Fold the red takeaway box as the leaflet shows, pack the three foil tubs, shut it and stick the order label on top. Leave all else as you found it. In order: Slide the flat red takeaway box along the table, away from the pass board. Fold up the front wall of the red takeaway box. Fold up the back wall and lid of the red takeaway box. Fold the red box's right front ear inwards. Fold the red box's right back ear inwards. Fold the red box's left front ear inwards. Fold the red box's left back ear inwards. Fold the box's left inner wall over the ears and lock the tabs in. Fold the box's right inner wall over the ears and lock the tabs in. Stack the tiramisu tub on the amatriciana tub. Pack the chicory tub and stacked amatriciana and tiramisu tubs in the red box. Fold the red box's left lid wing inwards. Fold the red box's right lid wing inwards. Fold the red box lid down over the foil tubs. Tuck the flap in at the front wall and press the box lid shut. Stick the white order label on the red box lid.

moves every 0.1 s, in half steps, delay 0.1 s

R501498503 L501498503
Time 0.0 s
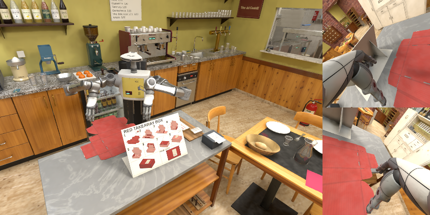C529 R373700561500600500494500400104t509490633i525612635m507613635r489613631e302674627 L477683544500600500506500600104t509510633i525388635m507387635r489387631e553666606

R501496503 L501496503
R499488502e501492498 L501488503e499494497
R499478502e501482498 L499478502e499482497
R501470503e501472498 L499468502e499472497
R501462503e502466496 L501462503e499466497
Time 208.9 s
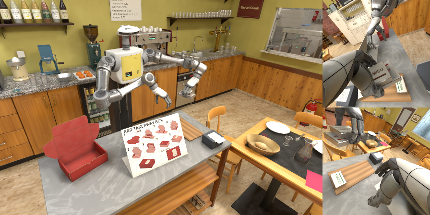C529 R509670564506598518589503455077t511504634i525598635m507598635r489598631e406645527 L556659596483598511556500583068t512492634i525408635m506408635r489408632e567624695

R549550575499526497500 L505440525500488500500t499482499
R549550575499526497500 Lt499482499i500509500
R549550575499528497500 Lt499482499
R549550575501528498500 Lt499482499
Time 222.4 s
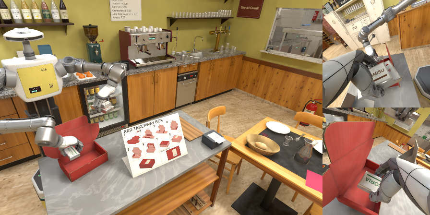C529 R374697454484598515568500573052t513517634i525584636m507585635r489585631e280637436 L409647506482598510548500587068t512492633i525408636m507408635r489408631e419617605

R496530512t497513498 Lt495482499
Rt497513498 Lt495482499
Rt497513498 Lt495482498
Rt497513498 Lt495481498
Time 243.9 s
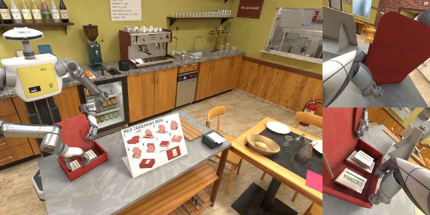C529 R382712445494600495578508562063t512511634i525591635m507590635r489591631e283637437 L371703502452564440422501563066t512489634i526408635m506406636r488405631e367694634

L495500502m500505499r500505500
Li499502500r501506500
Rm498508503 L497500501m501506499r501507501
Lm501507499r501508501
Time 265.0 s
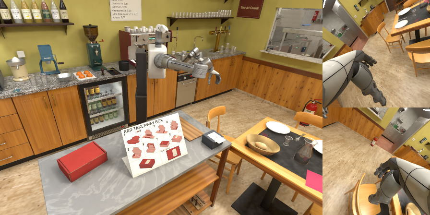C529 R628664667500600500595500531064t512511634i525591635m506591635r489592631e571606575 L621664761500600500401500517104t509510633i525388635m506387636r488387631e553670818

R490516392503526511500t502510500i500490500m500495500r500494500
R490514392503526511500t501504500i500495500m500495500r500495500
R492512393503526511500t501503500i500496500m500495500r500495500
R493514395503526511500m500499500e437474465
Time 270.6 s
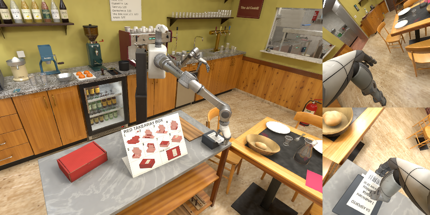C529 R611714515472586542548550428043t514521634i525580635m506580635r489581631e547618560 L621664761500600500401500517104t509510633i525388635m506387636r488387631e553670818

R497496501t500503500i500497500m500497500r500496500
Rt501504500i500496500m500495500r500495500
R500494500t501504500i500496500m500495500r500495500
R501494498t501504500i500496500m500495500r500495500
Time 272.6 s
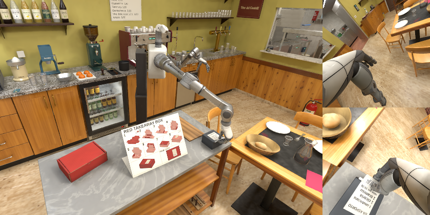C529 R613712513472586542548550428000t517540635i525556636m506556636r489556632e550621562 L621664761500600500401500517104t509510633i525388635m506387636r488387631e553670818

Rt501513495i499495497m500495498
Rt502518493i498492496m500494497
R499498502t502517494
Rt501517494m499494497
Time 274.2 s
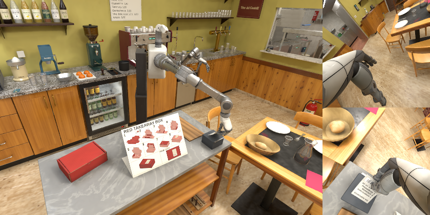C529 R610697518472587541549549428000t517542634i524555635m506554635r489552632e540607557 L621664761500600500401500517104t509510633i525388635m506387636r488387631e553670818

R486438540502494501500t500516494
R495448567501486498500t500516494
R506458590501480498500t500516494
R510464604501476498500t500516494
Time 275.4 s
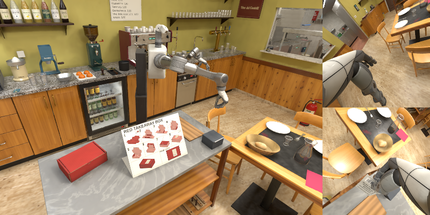C529 R615674573461589524578545457000t517543634i524555634m506554635r489552632e529590555 L621664761500600500401500517104t509510633i525388635m506387636r488387631e553671818

R513472610499474497500t498515494m499493496
R512472609499474497500t498515494i499493497
R512472609501474498500t498515494e550504517
R512472609502472496500t498515494m500494497
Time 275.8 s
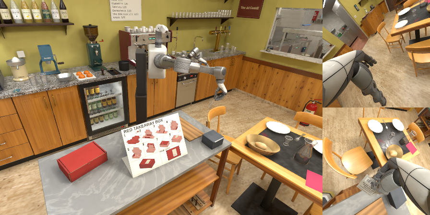C529 R618669596459590515586543473000t517543634i525555635m506554635r489552632e536592557 L621664761500600500401500517104t509510633i525388635m506387636r488387631e553671818

R511472611500472496500t498515494
R509472610499474497500t498515494
R512472609501474498500t498515495
R512472609501474498500t498515495
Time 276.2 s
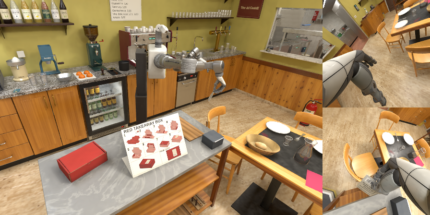C529 R621663619459591506591541490000t517542634i525555635m506554635r489552632e547593561 L621664761500600500401500517104t509510633i525388635m506387636r488387631e553670818

R510474608499474497500t498515495
R509472610499472497500t498515494e574504549
R509472610499472497500t498515494e572502552
R510472608500474496500t498515494e571502559
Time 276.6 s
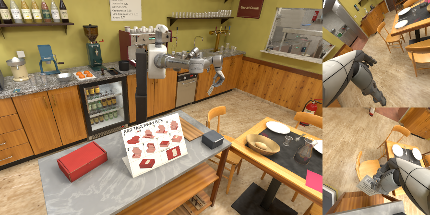C529 R625657642460592497591540509000t517543634i525555635m506554635r489552632e562595570 L621664761500600500401500517104t509510633i525388635m506387636r488387631e553670818

R510474608500474496500t497515495e570504565
R510472608499474497500t497515495e569500571
R506478584501480498500t497515495
R501488541501490498500t497515494
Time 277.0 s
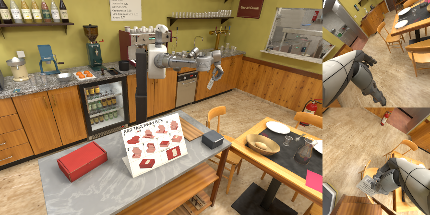C529 R628652665464593489589538526000t517543634i525555635m506554635r489552632e577595583 L621664762500600500401500517104t509510633i525388635m506387636r488387631e553670818

Rt497515494
Rt497515494
R497498496t497515494
Rt497515494
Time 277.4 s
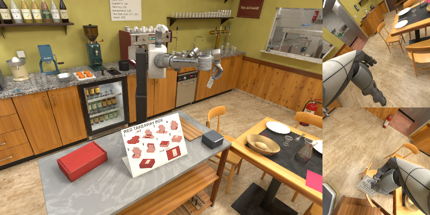C529 R628651667465593488588537528000t517543634i525555635m506554635r489552632e580595587 L621664761500600500401500517104t509510633i525388635m506387636r488387631e553670818

Rt497515495
R500500500t497515495
Rt497515495i499494498
Rt497515494
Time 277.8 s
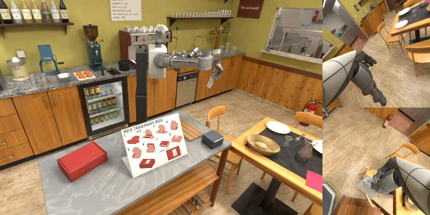C529 R628652667465593488588537528000t517542634i525555635m506554635r489552632e580595587 L621664762500600500401500517104t509510633i525388635m506387636r488387631e553670818

Rt496515494
Rt496515494
Rt496515494
Rt496515494 B496497498
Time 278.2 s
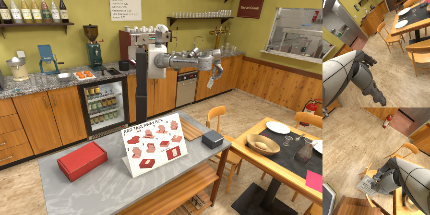C529 R628652667465593488588537528000t517542634i525555635m506554635r489552632e580595586 L621664762500600500401500517104t509510633i525388635m506387636r488387631e553670818

Rt496515494 B488493494
Rt496515494 B479488489
Rt496515494 B471483484
Rt496515494 B463478480
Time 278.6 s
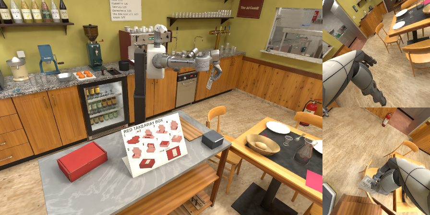C529 R622652660464593489589538526000t517542634i525555635m506554635r489552632e574595582 L617665755500600500402500519104t509510633i525388635m506387636r488387631e550670814

Rt496515494 B456474477
Rt496515495 B450471474
Rt496515495 B446468472
Rt496515495 B443467470
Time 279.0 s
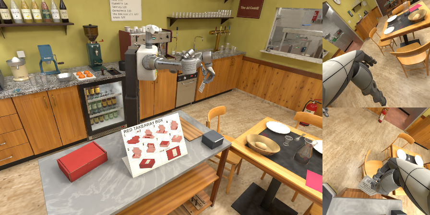C529 R599652637463593492591537519000t517542634i525555635m506554635r489552632e547595564 L601664732500600500404500526104t509510633i525388635m506387636r488387631e540670797

Rt496515494 B441466469
Rt496515494 B439466468
Rt496515494 B440466468
Rt496515494 B442467469
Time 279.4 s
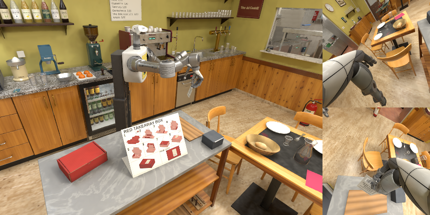C529 R567652610463593495592537511000t517542634i525555635m506554635r489552632e510595543 L578664705500600500406500535104t509510633i525388635m506387636r488387631e524670775

Rt495515494 B446468471
Rt495515494 B450471474
Rt495515494 B456474477
Rt495515494 B463478480
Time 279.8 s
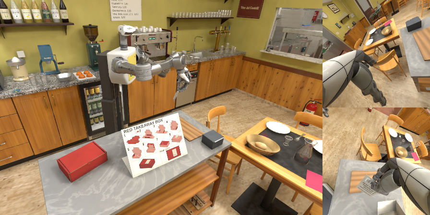C529 R537652589463593499593537503000t517542634i525555635m506554635r489552632e473595526 L556664682500600500410500543104t509510633i525388635m506387636r488387631e507670757

Rt495515494 B471483484
Rt495515495 B479488489
Rt495515495 B487492493
Rt495515495 B495496497
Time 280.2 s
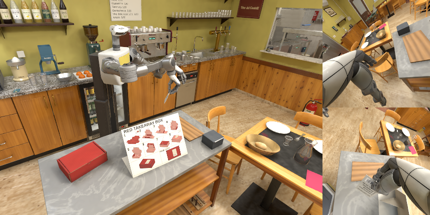C529 R521652579463593500593537499000t517542634i525555635m506554635r489552632e452595519 L544664671500600500412500547104t509510633i525388635m506387636r488387631e497670747

Rt495515494 B497494497
Rt495515494 B493487493
Rt495515494 B487477489
Rt495515494 B482469485
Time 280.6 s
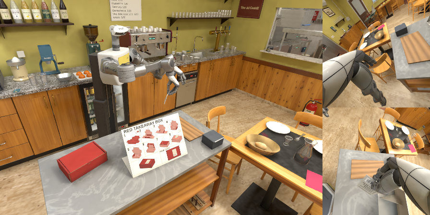C529 R518652575462593500592538498000t517542634i525555635m506554635r489552632e446595515 L542665667500600500412500548104t509510633i525388635m506387636r488387631e495670743

Rt495515494 B478461481
Rt495515494 B474455477
Rt495515494 B471450475
Rt495515494 B468446472
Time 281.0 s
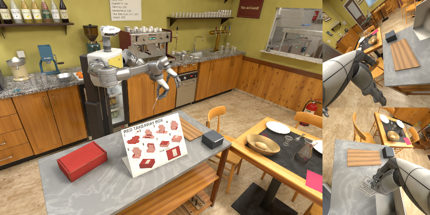C529 R497652553463593503592537492000t517542634i525555635m506554635r489552632e425595499 L526664643500600500416500554104t509510633i525388635m506387636r488387631e486670724

Rt495515494 B467443471
Rt494515495 B465440470
Rt494515495 B465439469
Rt494515494 B465441469
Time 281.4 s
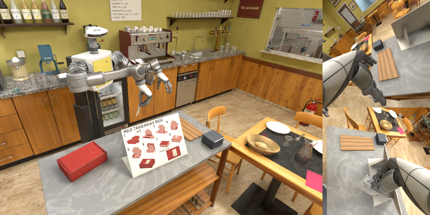C529 R466652524463593506591537484000t517542634i525554635m506554635r489552632e391595477 L504664611500600500420500561104t509510633i525388635m506387636r488387631e471670696

Rt494515494 B466443471
Rt494515494 B468446473
Rt494515494 B472451475
Rt494515494 B475457477
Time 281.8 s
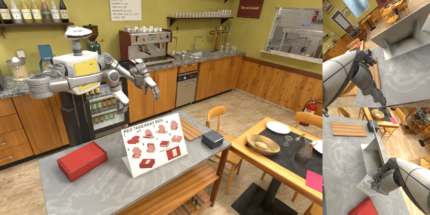C529 R434652498464593509590537476000t517542634i525555635m506554635r489552632e355595458 L479664582500600500426500567104t509510633i525388635m506387636r488387631e453670669

Rt494515494 B479463481
Rt494515494 B483470485
Rt494515494 B488478489
Rt494515494 B493487493
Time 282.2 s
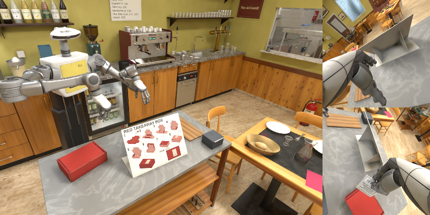C529 R413652484465593511588537472000t517542634i525554635m506554635r489552632e330595447 L462664565501600500430500571104t509510633i525388635m506387636r488387631e440670652

Rt494515495
Rt494515495
Rt494515494
Rt494515494
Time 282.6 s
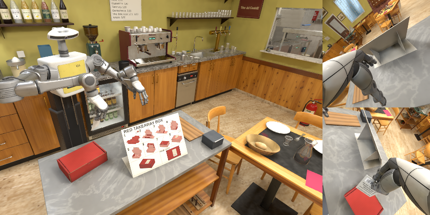C529 R411652482464593511588537471000t517542634i525554635m506554635r489552632e325595445 L461665563500600500430500572104t509510633i525388635m506387636r488387631e438670649

Rt494515494
Rt494515494
Rt494515494
Rt494515494
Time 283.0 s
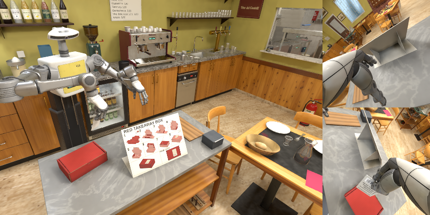C529 R410652482465593511588537471000t517542634i525554635m506554635r489552632e325595445 L460664563500600500430500572104t509510633i525388635m506387636r488387631e438670649

Rt494515494
Rt494515494
R496502500t494515495 L488500496t501495501i500502501m500503500r500503500e504496502
R488512494503504504500t494515495 L461510480498502499500t501492501i500505501m500506500r500507500e507490504
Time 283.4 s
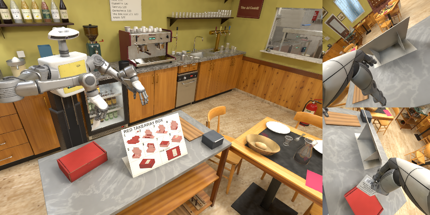C529 R411652482464593511588537471000t517542634i525554635m506554635r489552632e325595445 L461664563500600500430500572104t509510633i525388635m506387636r488387631e438670649

R481522488504508506500t494515494 L438520464t502490500i500508500m500509499r500510500e500502487
R480526487504508506500t494515494 L428524456499502497500t502490500i500510500m500510500r500511500e490518466
R480528487504508506500t494515494 L426526456496502498500t502490500i500509499m500511500r500510500e483526458
R480528487505508507500t494515494 L425526457496502498500t501495500i500509500m500511500
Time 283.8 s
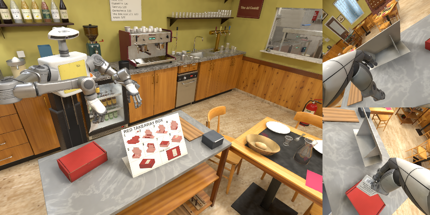C529 R407656480461591515585542468000t517542634i525554635m506554635r489552632e323596445 L448669555502600499431502572083t511497634i525399636m506398635r488399631e438671646

R480526487504508509500t494515494 L427526458t501495500i500504500m500505500r500506500
R481526488503508508500t494515494 L427524458498502499500t501496500i500505500m500504500r500505500
R481526488504508506500t494515494 L427524458498504499500t500498500i500501500m500501500
R480526487504510506500t494515494 L427524458496504498500i500499500r500501500
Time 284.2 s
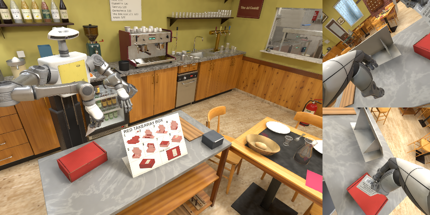C529 R403663477457588521580548464000t517542634i525554635m506554635r489552632e321599444 L432675546503600497432504573068t512491634i525407636m506406636r488407631e433677636

R480526487504510506500t494515494 L427524458t500499500i500502500m500502500r500501500
R481526488504508506500t494515494 L427526458498502499500t500495500i500503500
R480528490504508506500t494515495 L429526459498502499500t500499500i500499500m500501500
R480526490503508508500t494515495 L429524459498502499500i500501500m500501500
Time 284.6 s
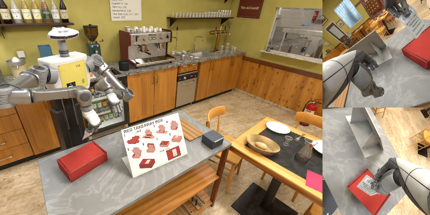C529 R399669474455585527575553461000t517542634i525554635m506554635r489552632e318601443 L417680537504600496433506574064t512488634i525408636m506408636r488408631e427682625

R480526490503508508500t494515494 L429524459496502498500t500501500
R481526488505508507500t494515494 L429524459496504498500e471512456
R481526488505508507500t494515494 L428526461e473508457
R481526488504508506500t494515494 L428524461498502499500e488494453
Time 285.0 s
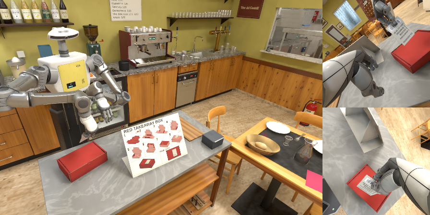C529 R395675472452581533570558458000t517542634i525554635m506554635r489552632e316604442 L402686527506600494435508575064t512489634i525409636m506409636r488408631e420686615

R480526490503508508500t494515494 L429524459496502498500e492488453
R480526490503508508500t494515494 L429524459496504498500e479496453
R480526490504508506500t494515494 L428524461e463506454
R480526490504508506500t494515494 L428524461498502499500e457508456
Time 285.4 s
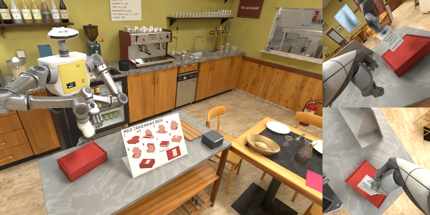C529 R391681469449577538564563456000t517542634i525554635m506554635r489552632e314606442 L386692518507599492436511576064t512489634i525409636m506409636r488408631e415685604

R480526490504508506500t494515494 L429524459496502498500e457506458
R481526488504508506500t494515494 L429526459e456506459
R481526488503508508500t494515495 L429524459497504501500e462498456
R480526490503508508500t494515495 L427522458496504498500e485474445
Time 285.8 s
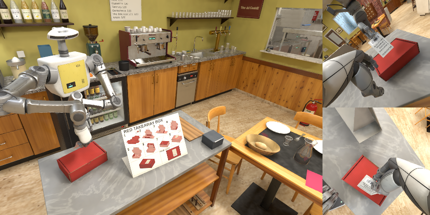C529 R386687466448574543558568454000t517542634i525554635m506553635r489552632e312609442 L371697509508599491437512577064t512489634i525409636m506409636r488408631e405686594

R482524491504508506500t494515494 L437520465e502460443
Rt494515494 L466512483e507472465
R497502501t494515494 L490502497e505490489
Rt494515494
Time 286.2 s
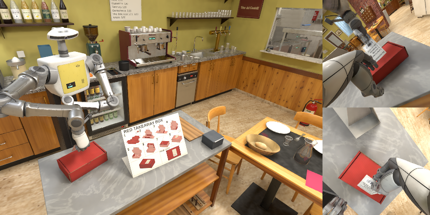C529 R384691464447571547553571453000t517542634i525554635m506554635r489552632e311611442 L360701503509599490438514578064t512489634i525409636m506409636r488408631e403681584

Rt494515494
Rt494515494
Rt494515494
R497498501t494515495
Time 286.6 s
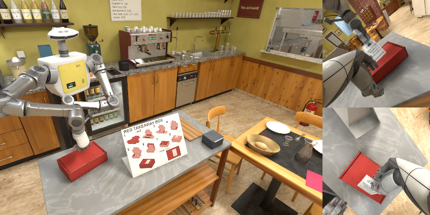C529 R384691465447571547553571453000t517542634i525554635m506553635r489552632e311611442 L360701503509599489438514578064t512489634i525409636m506409636r488408631e403681584

R496498503t494515495
Rt494515494
Rt494515494
Rt494515494
Rt494515494
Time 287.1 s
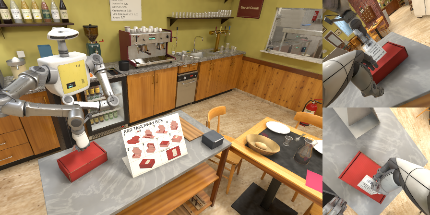C529 R383691465447571547553571453000t517542634i525554635m506554635r489552632e311611442 L360701503509599489439514578064t512489634i525409636m506409636r488408631e403681584

R501508503t494515494
R501524503t494515494
R500534500t494515495
R501536498t494515495 L499500502
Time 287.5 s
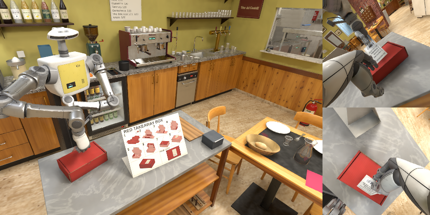C529 R384694464447571547553571453000t517542634i525554635m506553635r489552632e311612442 L360701503509599489438514578064t512489634i525409636m506409636r488408631e403681584

R504534497t494515494 L502506483e512482486
R509532496t494515494 L507514459e525456468
R511532492t494515494 L512518446e531440457
R512534490t494515494 L514518442e527436456
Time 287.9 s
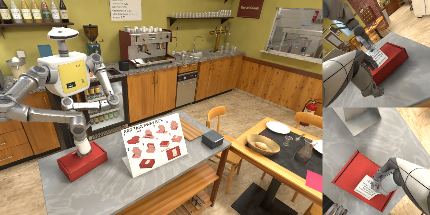C529 R385702463447571547553571453000t517542634i525554635m506554635r489552632e313617442 L362703497509599490439514578064t512489634i525409636m506409636r488408631e405676581

R511532492t494515494 L514520442e523434455
R511530492t494515494 L514520442e516434455
R508520497t494515495 L512522454e512444463
Rt494515495 L509524473e510458476
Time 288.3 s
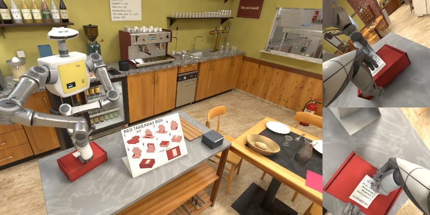C529 R388709461447570547553571453000t517542634i525554635m506554635r489552632e317621443 L364708484509599490438514578064t512489634i525409636m506409636r488408631e409663571

Rt494515495 L509528487e508466484
Rt494515494 L508528493e505482494
Rt494515494i498494497 L505520498e501496498
Rt494515494
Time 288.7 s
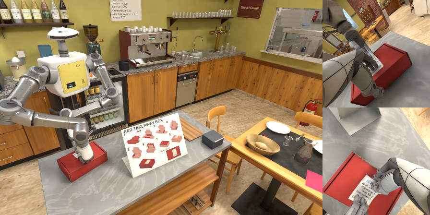C529 R388709461447571547553571453000t517542634i525554635m506554635r489552632e317622443 L366714480509599489439514578064t512489634i525409635m506410635r488408631e411656566

Rt494515494 Lm500499501
R500500500t494515494m500493496 L502510501
Rt494515494
Rt494515494i499495498 Lm501498502
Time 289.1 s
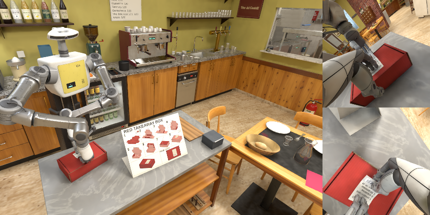C529 R388710461447571547553571453000t517542634i524554634m507554635r489552632e317622443 L366714480510599488439516577063t512489634i525409635m506410634r488408631e411656566

Rt496510497i499497499m499496498
Rt499502500i500499500m500499500 Lm501497502
Rt500499500i500501500m500501500
Rr500501500
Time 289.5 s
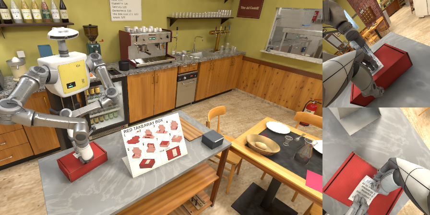C529 R388710461447571547553571453000t517541634i524554635m507555635r489552632e317622443 L366714480510599488439516577063t512489634i525409635m506410634r488408631e411656566

Rt500499500i500501500r500502500 Lm501496502
Rt500499500i500502500m500501500
Rt499496500i500505500m500504500r500504500 Li500499500m501496503
Rt499493499i501512500m500509499r500508500 Lm501495503
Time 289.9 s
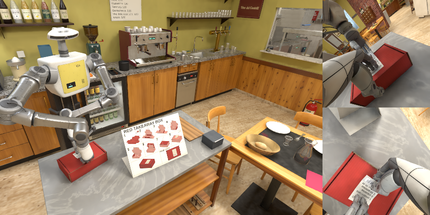C529 R388710461447571547553571453000t517540634i524556634m507556635r489553631e317622443 L366714480510599488439516577063t512489634i525409635m506410634r488408631e411656566

Rt498490500i501517500m500514500r500512500
Rt498489500i500520500m500514501r500516500 L499510502503502504500
Rt498489500i499521499m499514500r500516500 Lm501495502
Rt498489500i499515500m499514500
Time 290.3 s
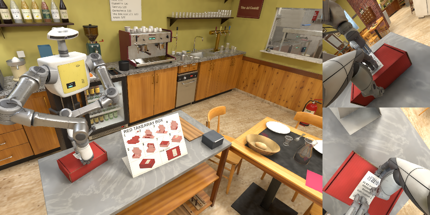C529 R387709461447571547553570453028t515528634i525575634m507569635r489569631e317622443 L366714480510599487439516578065t512489634i525409635m507407636r488408631e411656566

Rt499493500i500506501m499516500r500510500 L501510503
Rt500497500i501505502m500516500r500506500 Lm500501502
Rt500501500i501504502m500516501 Lm500503501
Rt500501500m500515502 Lm499504501
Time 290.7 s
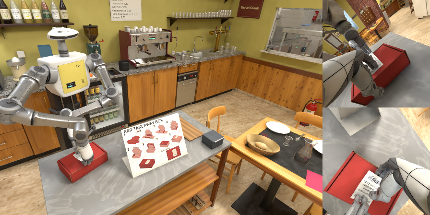C529 R388709461448571547554570453042t514520634i524581635m506576633r489581631e317622443 L366714480510599487439516578067t512489634i525409635m507404636r488408631e411656566

Ri501504501m500515503 Lm499505501
Rm500516503 Lm499506501
Rm500516503 Lm500506501
Rm500516503 Lm500507501
